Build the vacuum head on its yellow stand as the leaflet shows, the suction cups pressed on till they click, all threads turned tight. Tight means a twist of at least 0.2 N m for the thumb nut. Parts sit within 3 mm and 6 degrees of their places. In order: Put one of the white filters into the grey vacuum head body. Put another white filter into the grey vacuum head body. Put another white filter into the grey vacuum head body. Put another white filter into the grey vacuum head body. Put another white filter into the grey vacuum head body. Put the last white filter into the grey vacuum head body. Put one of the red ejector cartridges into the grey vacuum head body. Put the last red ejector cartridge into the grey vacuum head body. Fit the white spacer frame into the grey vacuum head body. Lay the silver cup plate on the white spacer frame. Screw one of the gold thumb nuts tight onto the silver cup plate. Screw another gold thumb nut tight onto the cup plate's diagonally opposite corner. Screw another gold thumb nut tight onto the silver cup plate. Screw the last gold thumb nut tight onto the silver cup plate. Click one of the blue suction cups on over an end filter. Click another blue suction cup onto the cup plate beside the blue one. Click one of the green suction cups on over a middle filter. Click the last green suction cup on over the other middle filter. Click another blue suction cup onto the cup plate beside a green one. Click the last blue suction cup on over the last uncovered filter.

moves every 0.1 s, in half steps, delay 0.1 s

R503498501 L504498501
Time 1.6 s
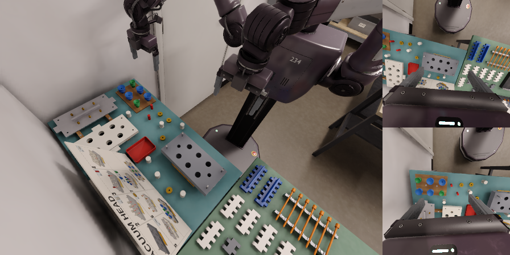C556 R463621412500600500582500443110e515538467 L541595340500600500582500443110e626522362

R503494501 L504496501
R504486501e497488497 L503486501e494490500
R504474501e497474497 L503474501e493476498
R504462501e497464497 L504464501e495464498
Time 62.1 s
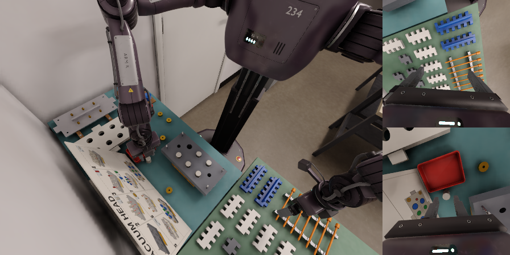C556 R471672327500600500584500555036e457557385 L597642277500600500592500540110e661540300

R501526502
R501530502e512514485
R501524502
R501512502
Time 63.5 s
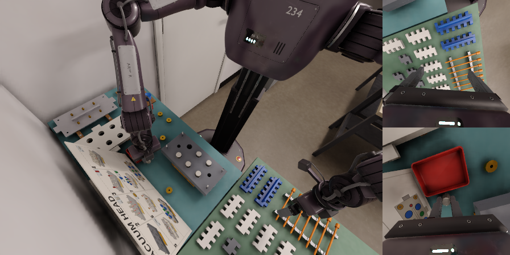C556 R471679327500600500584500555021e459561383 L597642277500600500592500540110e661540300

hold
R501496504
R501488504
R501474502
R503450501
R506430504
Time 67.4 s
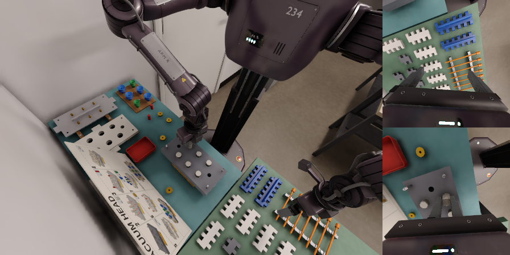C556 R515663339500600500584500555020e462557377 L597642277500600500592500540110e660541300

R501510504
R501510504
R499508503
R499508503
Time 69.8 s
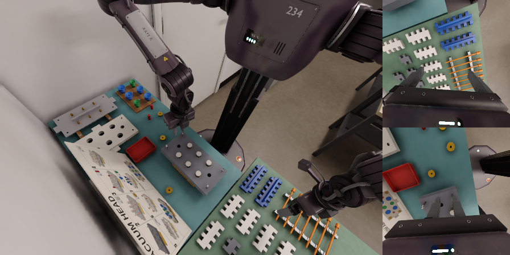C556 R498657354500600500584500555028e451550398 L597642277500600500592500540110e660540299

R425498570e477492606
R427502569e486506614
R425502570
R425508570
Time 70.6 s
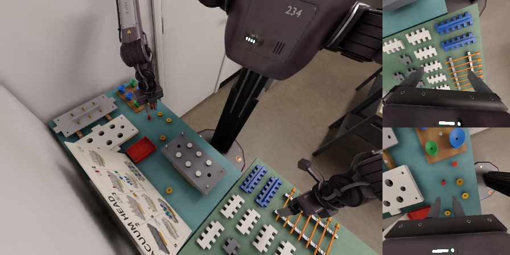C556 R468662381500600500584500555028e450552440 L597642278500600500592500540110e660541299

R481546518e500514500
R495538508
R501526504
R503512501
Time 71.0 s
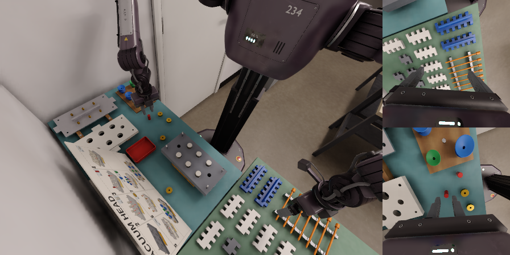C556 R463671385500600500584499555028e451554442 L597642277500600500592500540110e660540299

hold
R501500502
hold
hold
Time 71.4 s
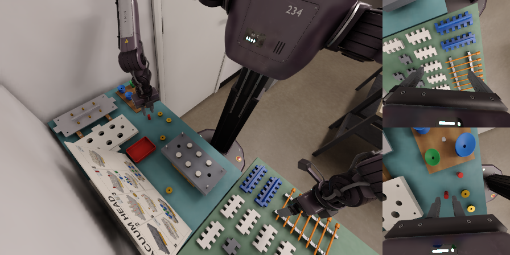C556 R463672385500600500584500555028e451555441 L597642277500600500592500540110e660540299

hold
hold
R502498499
hold
hold
R503498501
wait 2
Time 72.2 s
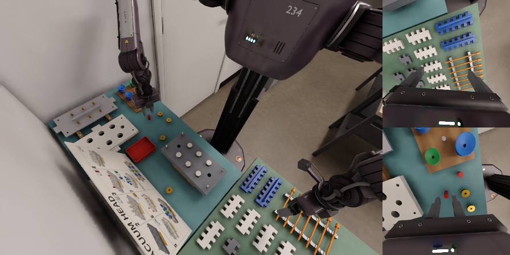C556 R464672385500600500584500555028e451555441 L597642277500600500592500540110e660540299

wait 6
R501508502
R501518502
R501526502
R503530501
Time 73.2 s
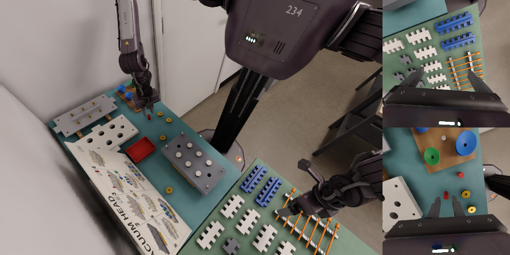C556 R464674385500600500584500555028e451555440 L597642277500600500592500540110e660540299

R503524501
R501512502
R501504502
hold
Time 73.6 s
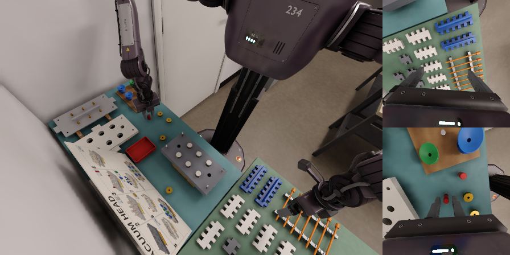C556 R464679385500600500584500555028e450557437 L597642277500600500592500540110e660540299

hold
R501498502500500500472
hold
hold
hold
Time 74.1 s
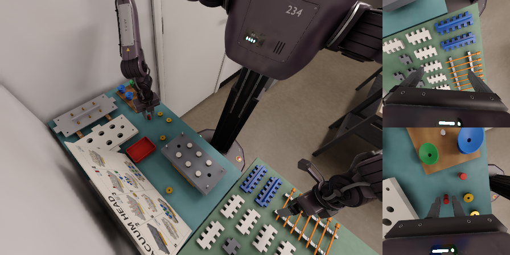C556 R464679385500600500584500555028e450557437 L597642277500600500592500540110e660540299

hold
hold
hold
R503488501
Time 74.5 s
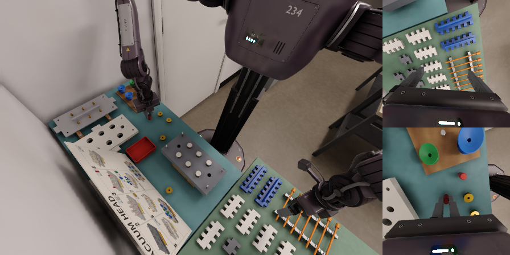C556 R464679385500600500584500555013e450557437 L597642277500600500592500540110e660540299

R504474499
R512458487
R527448473
R542454453
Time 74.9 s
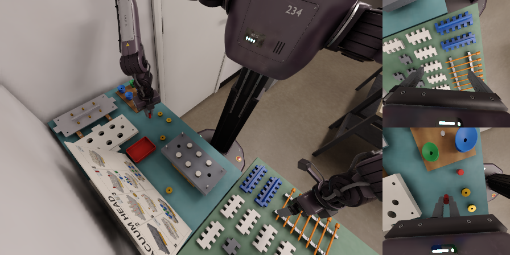C556 R466671382500600500584500555013e450555439 L597642277500600500592500540110e660540299

R557464435e487502428
R563470428e488502413
R563472428e493502409
R564472430e499504409
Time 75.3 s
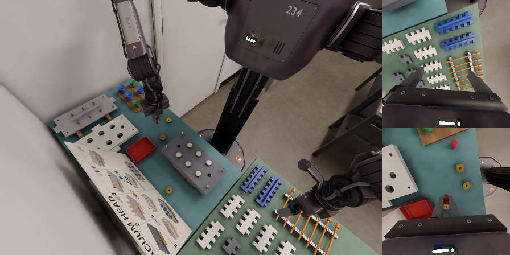C556 R478665368500600500584500555013e448556427 L597642277500600500592500540110e660540299

R565472432e507506406
R562472431e512500404
R560472431
R556476437
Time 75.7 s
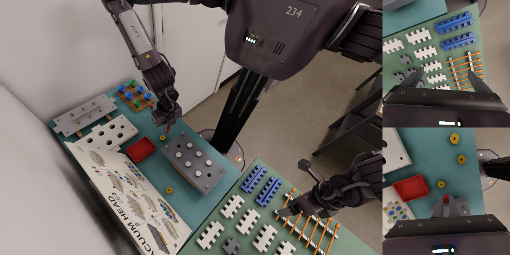C556 R491659353500600500584500555013e450556406 L597642277500600500592500540110e660540299

R550480444
R541490455
R531502468
R519512482
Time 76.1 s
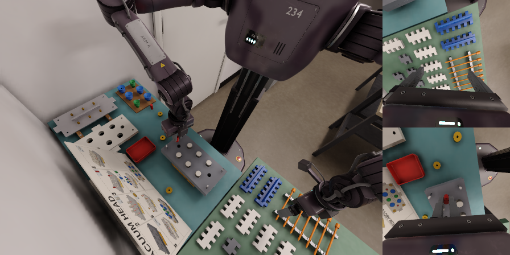C556 R502656341500600501584500555013e454557391 L597642277500600500592500540110e660541299

R507516495
R500516500
R499514503
R499508503498500501500
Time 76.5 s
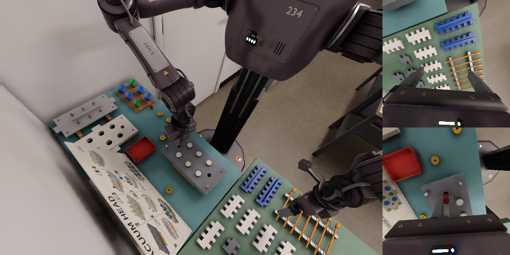C556 R503659339500600500584500555013e457559387 L597642277500600500592500540110e661541300

hold
hold
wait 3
R498500505
hold
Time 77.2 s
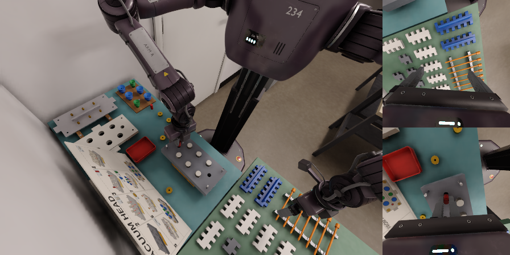C556 R503660339500600500584500555013e457560387 L597642277500600500592500540110e661541300

hold
R501498502
hold
hold
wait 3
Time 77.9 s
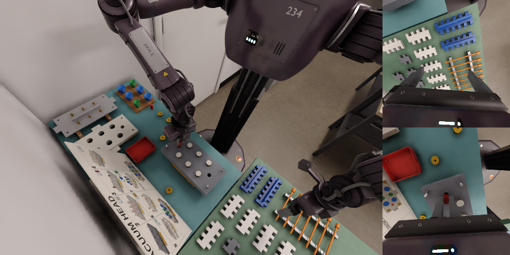C556 R503660339500600500584500555013e457560387 L597642277500600500592500540110e660541300

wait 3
R499502504
R499506504
R499508503
R499508503
R499510503
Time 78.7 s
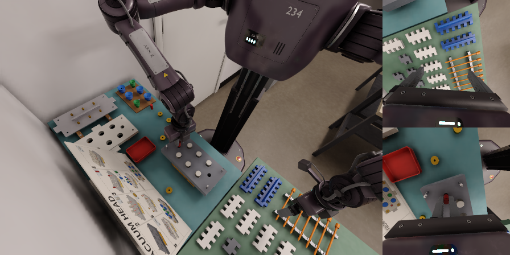C556 R503661339500600500584500555013e457560387 L597642277500600500592500540110e661541300

R501510502
R501510502
R499510503
R499510504
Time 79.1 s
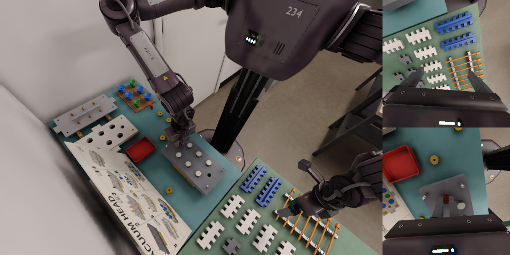C556 R503664339500600500584500555013e457562387 L597642277500600500592500540110e661541300

R501510504
R501508502
R499508503
R499506503e502498495
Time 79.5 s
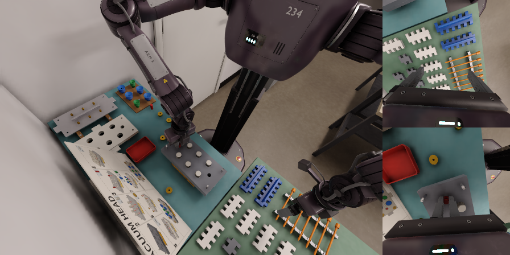C556 R503666339500600500584500555013e458563387 L597642277500600500592500540110e661541300

hold
hold
hold
R499500503500500500512
hold
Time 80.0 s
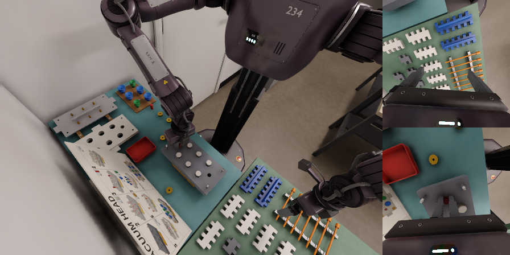C556 R503667339500600500584500555013e458563386 L597642277500600500592500540110e660540299

hold
hold
hold
hold
R501492502
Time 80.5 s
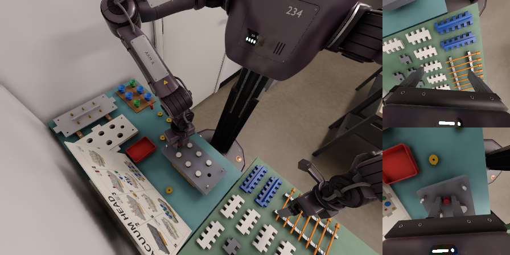C556 R503667339500600500584500555025e458563386 L597642277500600500592500540110e660540299

R501480502
R494466513500500500504
R484454531
R470462551
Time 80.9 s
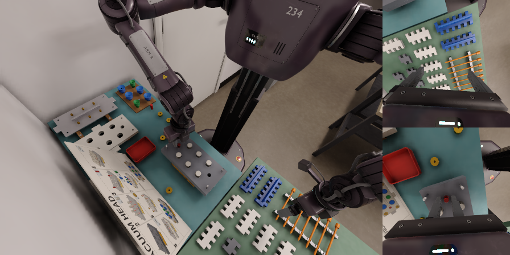C556 R502660342500600500584500555026e455559390 L598642277500600500592500540110e660540300

R455486576
R447506589e470488594
R445512590e479488595
R447512587
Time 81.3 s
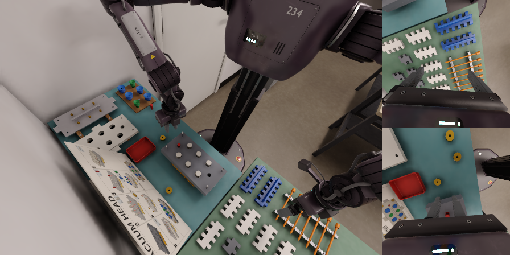C556 R492659357500600500584500555029e450557405 L597642277500600500592500540110e660540300

R447512589
R448512591
R449510589
R447510589
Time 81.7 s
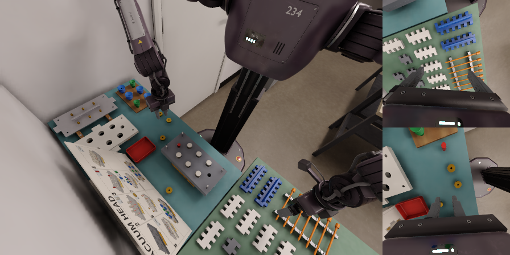C556 R480662376500600500584500555029e449555429 L597642277500600500592500540110e660540299

R447512589
R452514585
R456514578
R464520560
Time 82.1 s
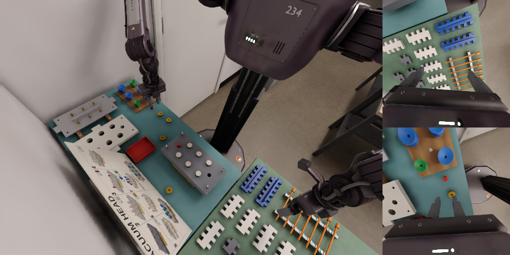C556 R469665395500600500584500555029e455552452 L597642278500600500592500540110e660540299

R476530539
R488530519
R498522507
R501512502
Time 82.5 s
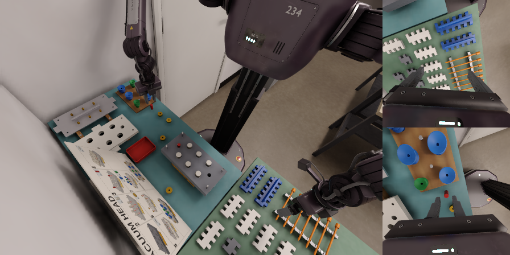C556 R464671402500600500584500555029e458551458 L597642277500600500592500540110e660540299

hold
R503500501
hold
hold
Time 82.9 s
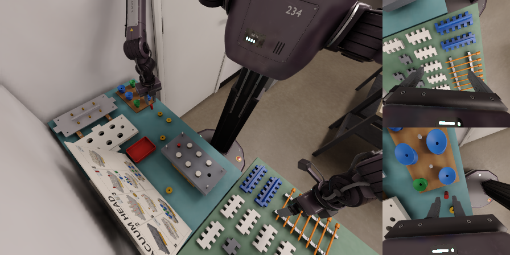C556 R464672402500600500584500555029e458552458 L597642277500600500592500540110e660540299

hold
hold
R502498499
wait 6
R503508501
R503518501
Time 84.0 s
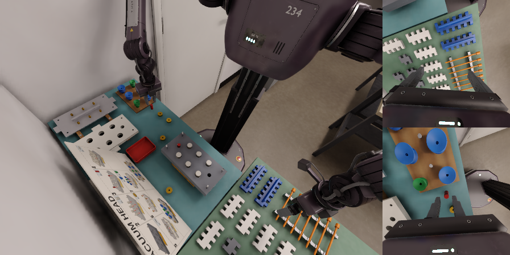C556 R464672402500600500584500555029e457552457 L597642277500600500592500540110e660540299

R501526502
R501528502
R503522501
R503514501
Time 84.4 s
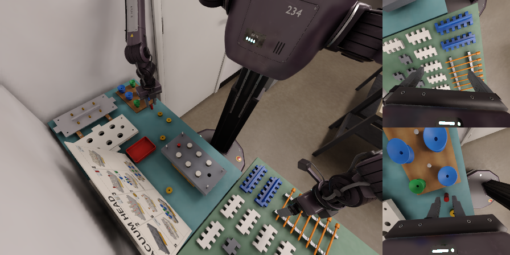C556 R464678402500600500584500555029e455554453 L597642277500600500592500540110e660540299

hold
hold
hold
R501498502500500500472
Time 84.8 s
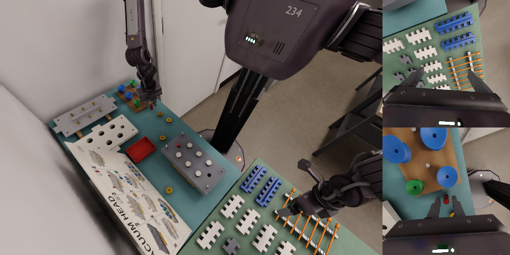C556 R465679402500600500584500555029e455554452 L597642277500600500592500540110e660540299

hold
R500500500
hold
hold
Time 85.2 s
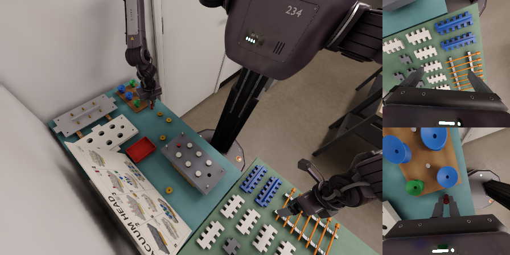C556 R464679402500600500584500555013e455554452 L597642277500600500592500540110e660540299

hold
R503492501
R503480501
R504458499
R508432493
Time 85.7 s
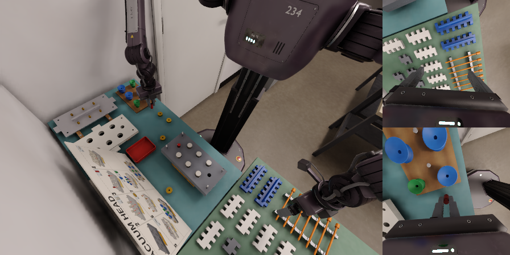C556 R465676402500600500584500555013e456553454 L597642277500600500592500540110e660540299

R517416481
R530414466
R542424446
R551440430
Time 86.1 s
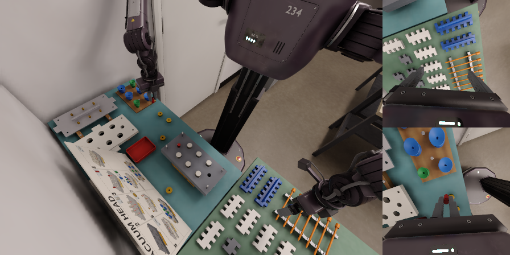C556 R469659396500600500584500555013e459550459 L597642278500600500592500540110e660540299

R559456421
R563472420e458508390
R564482417e463504375
R566490417
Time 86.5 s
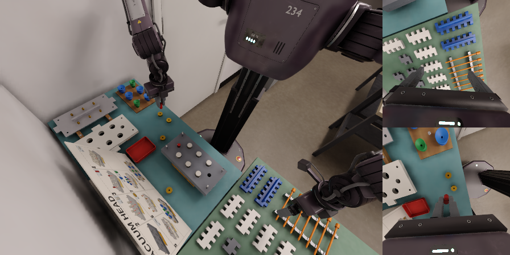C556 R482650378500600500584500555013e451552442 L597642277500600500592500540110e660540299

R567494416
R568498418
R566498417e517506371
R566498417e527492373
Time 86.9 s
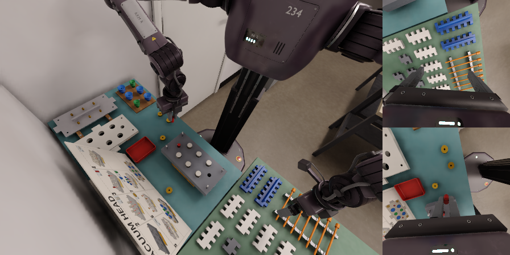C556 R496649360500600501584500555013e448555413 L597642277500600500592500540110e660540299

R563498416497500499500e535490385
R564500417e545500394
R566498417e552492398
R564498419e562482401
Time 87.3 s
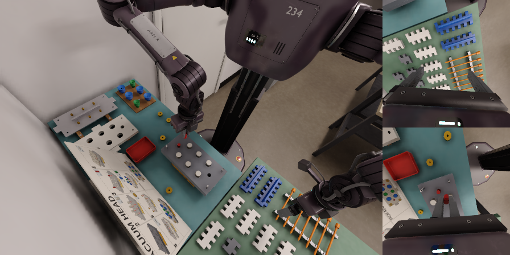C556 R511649341500600500584500555013e456554387 L597642277500600500592500540110e660540299

R564498417
R564498417
R561502421
R556510426
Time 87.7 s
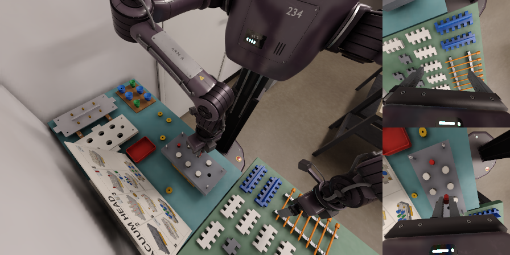C556 R525649322500600500584500555013e470553367 L598642277500600500592500540110e661541300

R546520439
R534528458
R521532475
R507528491e525512487
